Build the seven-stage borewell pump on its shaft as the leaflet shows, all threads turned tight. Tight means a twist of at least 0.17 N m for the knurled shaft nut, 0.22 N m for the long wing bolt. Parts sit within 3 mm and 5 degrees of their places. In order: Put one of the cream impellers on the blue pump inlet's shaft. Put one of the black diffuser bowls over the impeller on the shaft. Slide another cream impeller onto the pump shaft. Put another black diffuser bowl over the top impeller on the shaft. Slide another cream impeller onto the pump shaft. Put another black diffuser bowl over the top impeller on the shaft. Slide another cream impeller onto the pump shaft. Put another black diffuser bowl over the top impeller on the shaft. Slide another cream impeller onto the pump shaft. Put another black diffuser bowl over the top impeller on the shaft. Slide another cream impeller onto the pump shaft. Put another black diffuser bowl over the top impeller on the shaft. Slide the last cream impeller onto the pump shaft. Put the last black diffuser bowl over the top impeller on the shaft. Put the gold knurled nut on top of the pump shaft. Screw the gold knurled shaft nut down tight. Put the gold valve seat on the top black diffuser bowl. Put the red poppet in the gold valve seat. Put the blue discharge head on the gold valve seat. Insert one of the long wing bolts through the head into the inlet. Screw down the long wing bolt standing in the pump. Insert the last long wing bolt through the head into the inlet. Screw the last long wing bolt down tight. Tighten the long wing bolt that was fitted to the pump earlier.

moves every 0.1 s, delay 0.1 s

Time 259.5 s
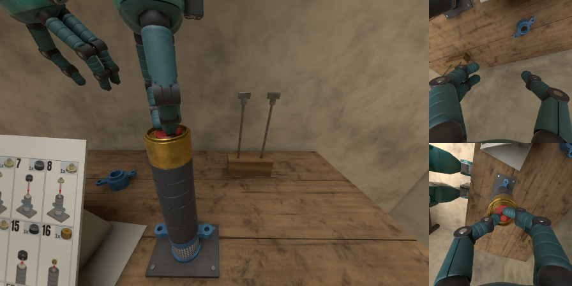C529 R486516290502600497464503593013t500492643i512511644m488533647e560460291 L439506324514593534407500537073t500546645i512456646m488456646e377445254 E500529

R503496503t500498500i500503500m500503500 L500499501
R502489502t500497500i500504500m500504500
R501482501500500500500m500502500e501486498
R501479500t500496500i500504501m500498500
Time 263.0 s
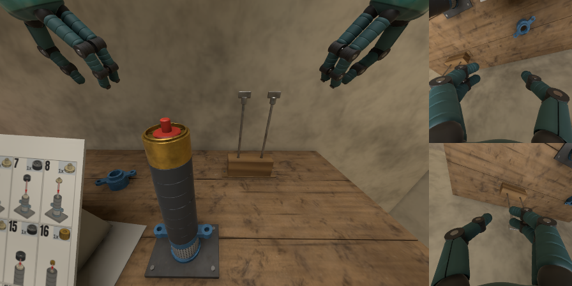C529 R559506325485592535407500462029t500477645i512523647m488523647e625457256 L439505324514593535407500537073t500546645i512456646m488456646e376445254 E500529

B503502500
B511509500
B523517500
L497503504500500500500 B532523499
B536526499
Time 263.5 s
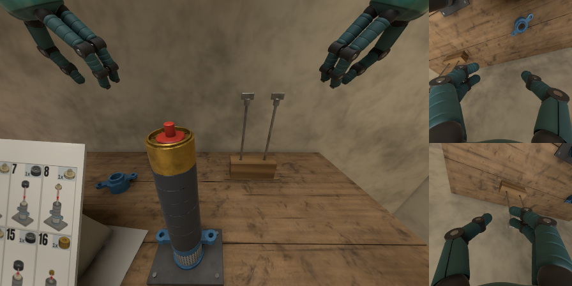C529 R559505325485592536407500462029t500477645i512523647m488523647e623457258 L439505324514593535407500537073t500546645i512456646m488456646e375445256 E500529

B534525499
B526519500
B515511500
hold
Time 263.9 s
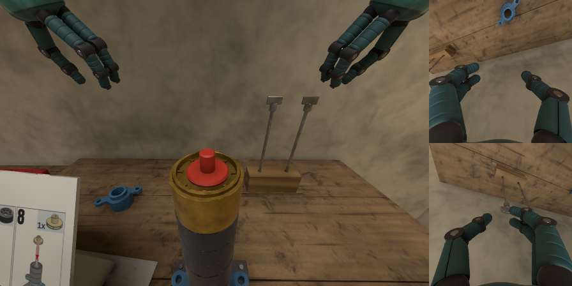C529 R559506325486593535407500462029t500477645i512523647m488523647e625456256 L439506324514593535407500537073t500546645i512456646m488456646e377445254 E500529

hold
hold
hold
hold
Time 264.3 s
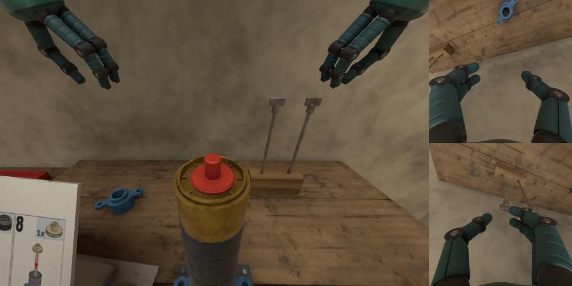C529 R559506325485592535407500462029t500477645i512523647m488523647e625457256 L439505324514593535407500537073t500546645i512456646m488456646e376445254 E500529

hold
hold
hold
L498517498498502501500
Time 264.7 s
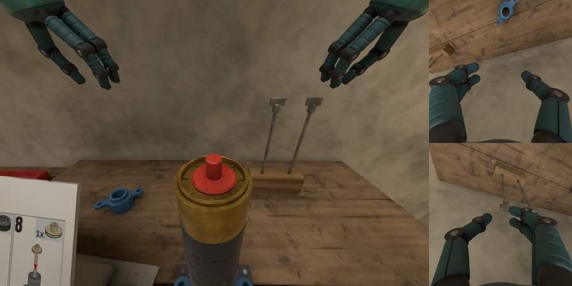C529 R559506325485592535407500462029t500477645i512523647m488523647e625457256 L439505324514593535407500537073t500546645i512456646m488456646e376445254 E500529

L497535495496504502500
L496545494494505503500
L496547493494505503500
L495550493494505503500
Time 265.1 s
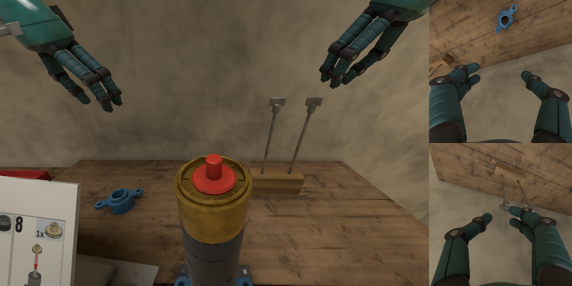C529 R559506325485592535407500462029t500477645i512523647m488523647e625457256 L438521322512595527410500543073t500546645i512456646m488456646e377452257 E500529

L495551492494506504500e505517511
L495550493494506504500e507517512
L496550493494506503500e507521512
L496550493494505503500e508523512
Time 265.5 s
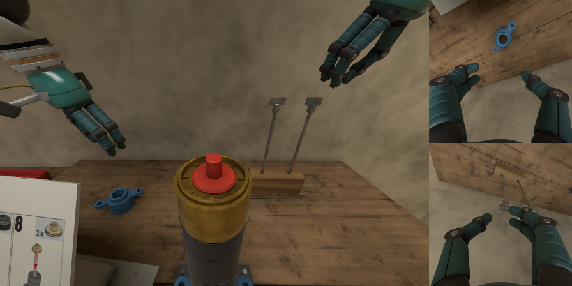C529 R559505325485592535407500462029t500477645i512523647m488523647e625456256 L436543319509598517414499551073t500546645i512456646m488456646e379460262 E500529

L497549493494505503500e510524512
L498539497496504503500
L498530498498502502500
L500517499
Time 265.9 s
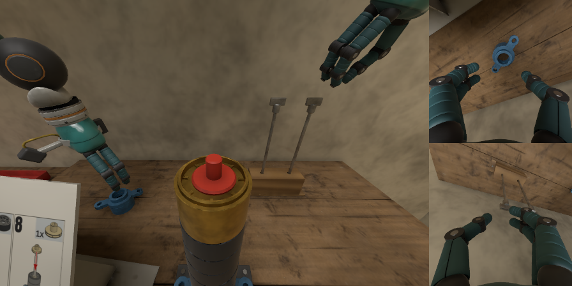C529 R559505325485592535407500462029t500477645i512523647m488523647e625457256 L434563316506599509417500556073t500546645i512456646m488456646e383470266 E500529

L500504500
hold
hold
L497510502500503500500
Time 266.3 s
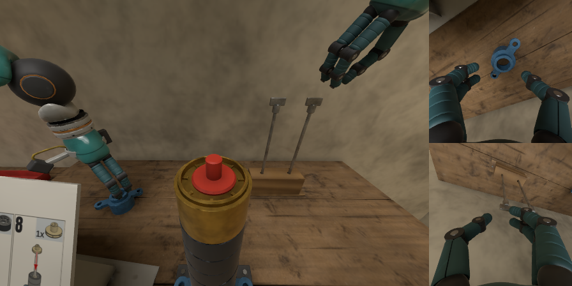C529 R559506325485592535407500462029t500477645i512523647m488523647e625457256 L434565316506599509418500557073t500546645i512456646m488456646e383470266 E500529

L494520503500505500500
L495526502500506500500
L498528502500505500500
L500526501500503500500
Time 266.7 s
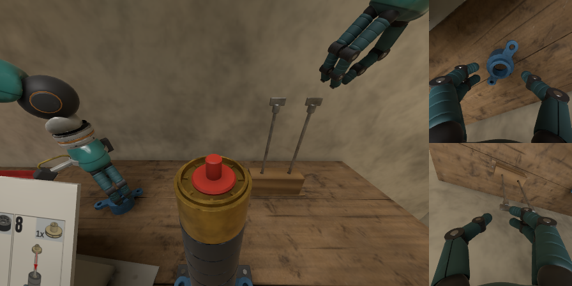C529 R559506325485592535407500462029t500477645i512523647m488523647e625457256 L432574317506599508422500563073t500546645i512456646m488456646e385477267 E500529

L500520500
L500511499
hold
L500500500
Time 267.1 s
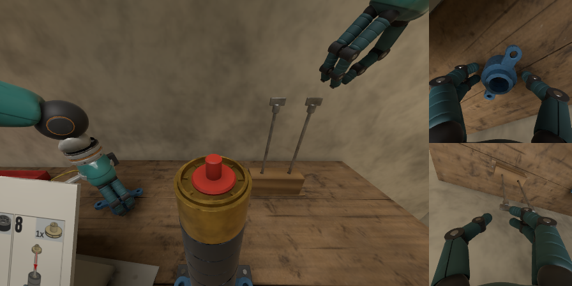C529 R559506325485592535407500462029t500477645i512523647m488523647e625457256 L432581317507599508423500564073t500546645i512456646m488456646e387480268 E500529

hold
Lt500496500i500505500m500504500
Lt500495500m500505500
Lt500495500i500505500m500505500
Lt500495500i500505500m500505500
Lt500495500i500505500m500505500
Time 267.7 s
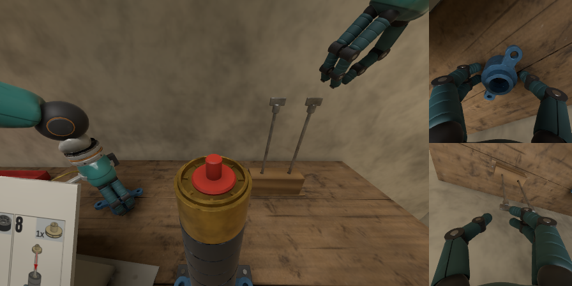C529 R559506325485592535407500462029t500477645i512523647m488523647e625457256 L432581317507599508423500564063t500541645i512460646m488460646e386480268 E500529

Lt500495500i500505500m500505500
Lt500495500i500505500m500505500
Lt500495500i500505500m500501500
Lt500499500i500500501
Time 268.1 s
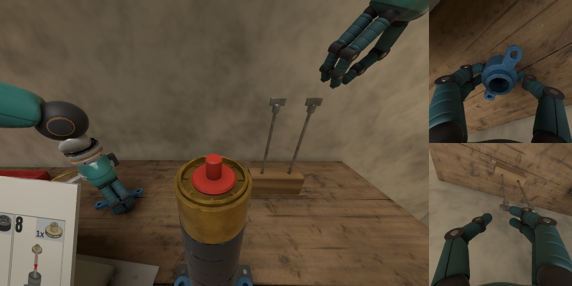C529 R559506325485592535407500462029t500477645i512523647m488523647e625457256 L432581317507599508423500564053t500535646i512465647m488464646e386480268 E500529

Lt500494499i500504500m500505500
Lt500488498i500509499m500510499
Lt500484496i500513497m500513498
hold
Lt500484496i500513497m500514497
hold
L500500500
hold
L500498500
L501487500
L504473499e496481499
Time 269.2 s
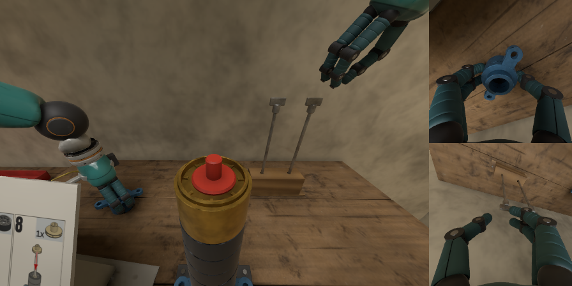C529 R559506325485592535407500462029t500477645i512523647m488523647e625457256 L432581316506600508423500564050t500534645i512467646m488466646e386479268 E500529

L514461496500503500500e497475501
L524456491500506500500e500476502
L533457488500507500500e504479505
L536458488500507500500e508480507
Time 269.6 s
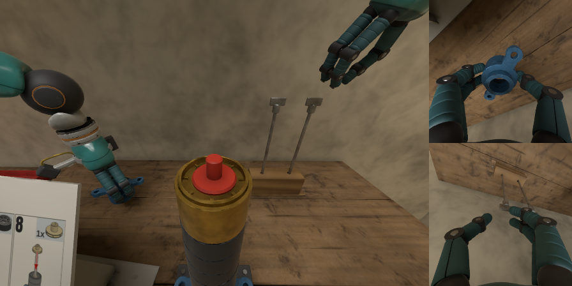C529 R559506325485592535407500462029t500477645i512523647m488523647e625457256 L440564314507599508427500568050t500534645i512467646m488466646e386469268 E500529

L538462487499507500500e511483510
L538461488500507500500e513483511
L538463486500507500500e516484512
L539462487500507500500e518483512
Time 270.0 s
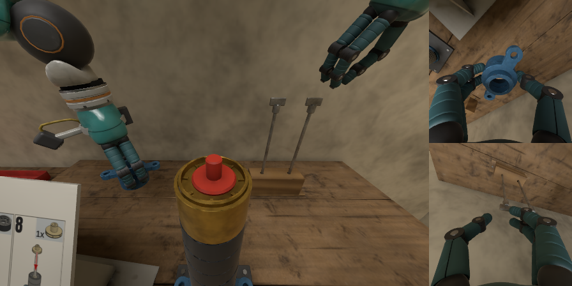C529 R559506325485593535407500462029t500477645i512523647m488523647e625457256 L457547309507599507434499576050t500534645i512467646m488466646e392461273 E500529

L538463487499507500500e521483513
L539464486499507500500e523483513
L539464486500507500500e526483513
L540463487500507500500e528482512
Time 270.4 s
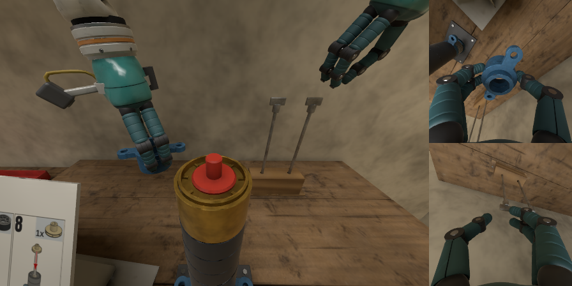C529 R559505325485593535407500462029t500477645i512523647m488523647e625456256 L474531303508599506443499582050t500534645i512467646m488466646e402453279 E500529

L540464486499507500500e530483511
L540463487500507499500e531482509
L539464487500507499500e532481508
L539465487500507500500e534482506
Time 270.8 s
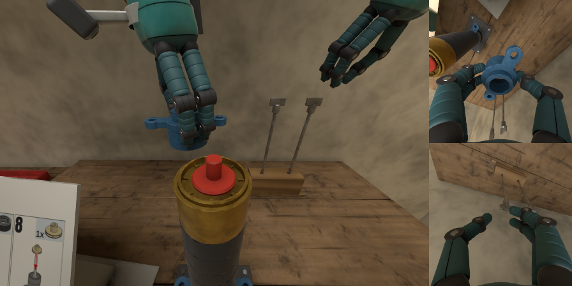C529 R559506325485592535407500462029t500477645i512523647m488523647e625457256 L492515297509599505452500588050t500534645i512467646m488466646e416446283 E500529

L540465486500507500500e536482504
L539466487500506500500e535482502
L530480489499505500500e529490502
L521490493e520494501
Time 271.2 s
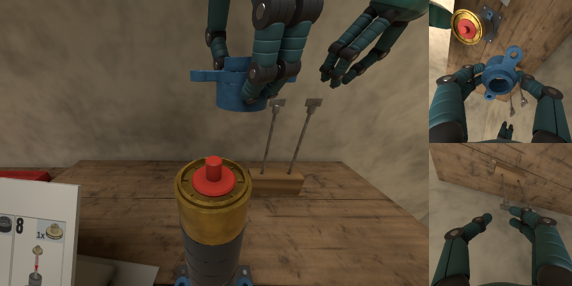C529 R559506325485593535407500462029t500477645i512523647m488523647e625457256 L509501292509600504461500592050t500533645i512467646m488466646e431439285 E500529

L511495497500502499500
hold
hold
hold
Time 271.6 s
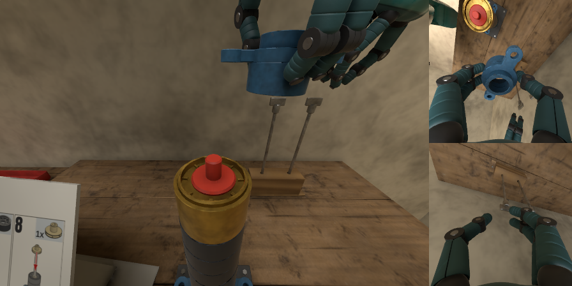C529 R559506325485592535407500462029t500477645i512523647m488523647e625457256 L513499291510599504463500593050t500534645i512467646m488466646e433438285 E500529

B499500500
B492505500
L500499499 B481513500
B470521499
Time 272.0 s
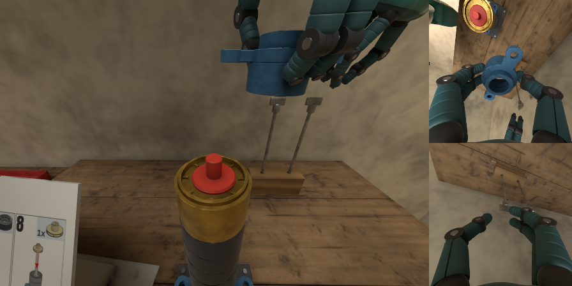C529 R559506325485593535407499462029t500477645i512523647m488523647e624456255 L513499291510599503463500593050t500534645i512467646m488466646e433438284 E500529

B463526499
L498498497 B463526499
B469521499
B481514499
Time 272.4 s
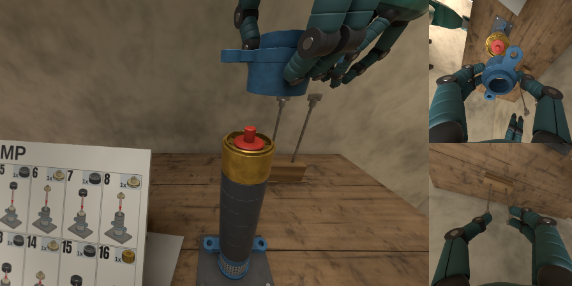C529 R559505325486592535407500462029t500477645i512523647m488523647e625457256 L513499290510599504463500593050t500533645i512467646m488466646e434439286 E500529

B493505500
hold
hold
hold
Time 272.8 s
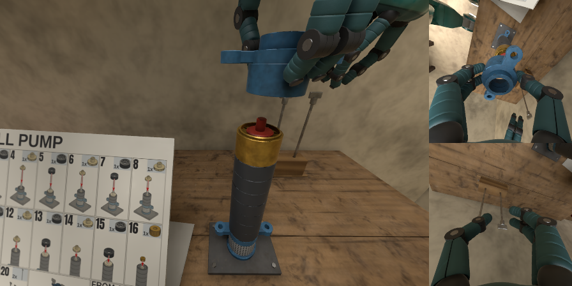C529 R559506325486592535407500462029t500477645i512523647m488523647e625457256 L513499291510599504463500593050t500534645i512467646m488466646e433439285 E500529

hold
hold
hold
hold
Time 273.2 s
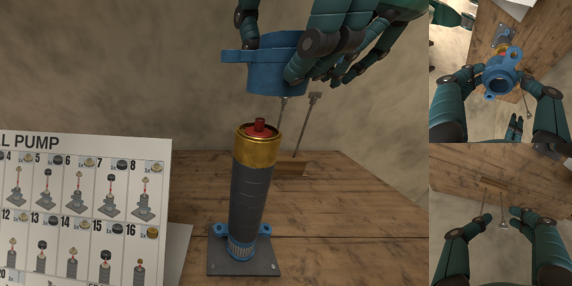C529 R559506325485592535407500462029t500477645i512523647m488523647e625457256 L513499291510599504463500593050t500534645i512467646m488466646e433439285 E500529

hold
hold
R497498506499493498500t500501500i500499500 L496504503
R495496513497485496500t500505499i500496499m500496499 L494509507
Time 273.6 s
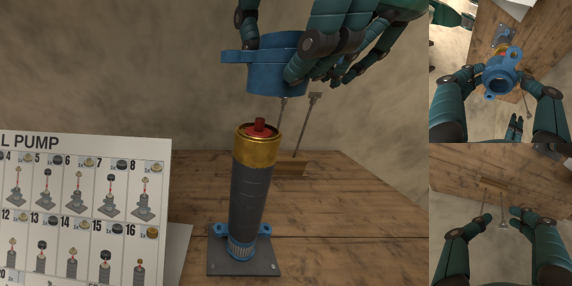C529 R559506326485593535408500461029t500477645i512523647m488523647e625457256 L513499291510599504463500593050t500533645i512467646m488466646e433439285 E500529

R494495516496482495500t500501500i500498500m500498500 L495513506499499499500
R494494516496482494500t500505498i500496499m500496499 L498514503
R494495515497483494500t500499500i500501500m500500501 L500515500
R494495514497483495500 L501514499
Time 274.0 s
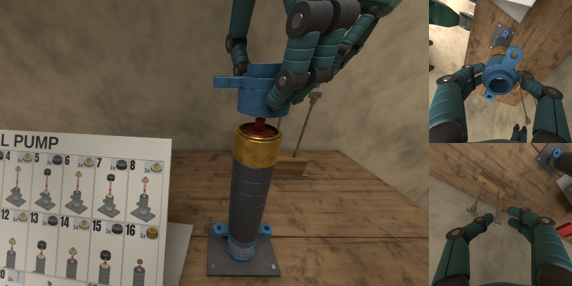C529 R556503333485596524424504435022t500480644i512519646m488520646e617457265 L512507293511599503463501593050t500534645i512467646m488466646e431443286 E500529

R495495515497482495500 L500512500
R494495516497482495500 L500509500
R493496515497483495500 L500508500
R494495515497483495500 L500507500
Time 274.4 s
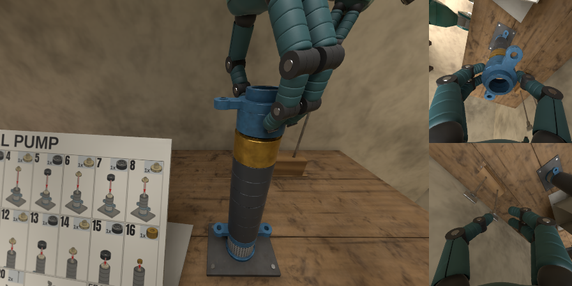C529 R554501339487598515445505417026t500479645i512521646m488521647e608457273 L512512293510599503463501593050t500533645i512467646m488466646e432446287 E500529

R494495515497483494500
R494496515497482494500
R494497515497482495500 L499502500
R494497516497483495500
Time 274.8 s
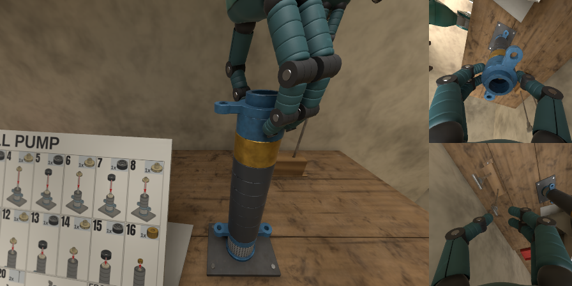C529 R552499345491599508466504406026t500479645i512521646m488521647e600456279 L512512293511599503462501593050t500533645i512467646m488466646e432446287 E500529

R493498516497483495500
R493501514497483495500
R496509510498486495500
R498513506499490496500
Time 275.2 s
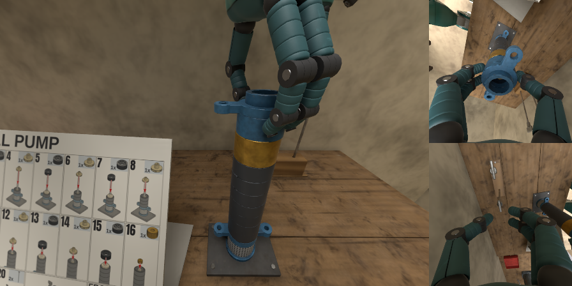C529 R549500352498600501494501400026t500478645i512521646m488521647e584455286 L512512293511599503463501593050t500533645i512467646m488466646e432446287 E500529

R499510503499495498500
R500503501500498500500
R500500500
hold
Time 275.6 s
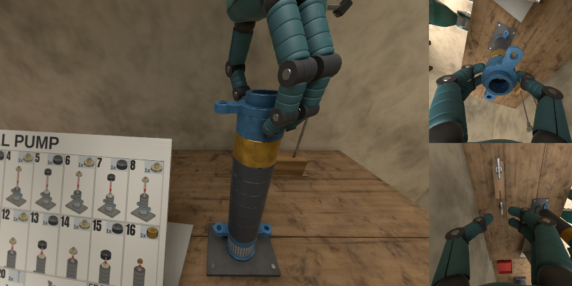C529 R549503352500600500499500400026t500478645i512521646m488521647e582457287 L512512293511599503463501593050t500533645i512467646m488466646e431446287 E500529

hold
hold
R500500501
R501499501
R500499501
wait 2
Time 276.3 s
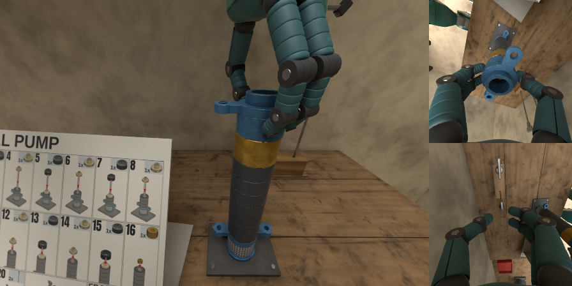C529 R548503353500600500499500400026t500478645i512521646m488521647e582456287 L512512293511599503463501593050t500533645i512467646m488466646e431446287 E500529

hold
R499508499500499500500
R497517498e504505499
R498522498500498500500
R499522500
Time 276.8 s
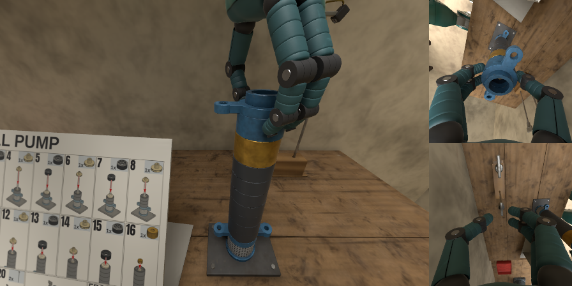C529 R548507352500600500500500400026t500478645i512521646m488521647e584459287 L512512293511599503463501593050t500533645i512467646m488466646e431446287 E500529

R500521500500499500500
R500516500
R500509500
hold
